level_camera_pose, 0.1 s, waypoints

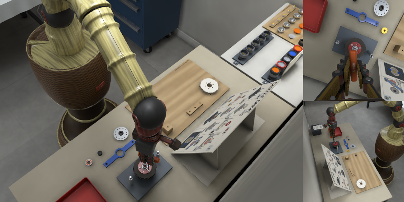R 2 839 346, 0 100 0, 36 0 93, 14. Base. Camera 1039, 1 83 56, 100 -1 0
R500710337500600500536500593014 B500500500

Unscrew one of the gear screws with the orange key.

R500711337500600499538500593000 B500499500
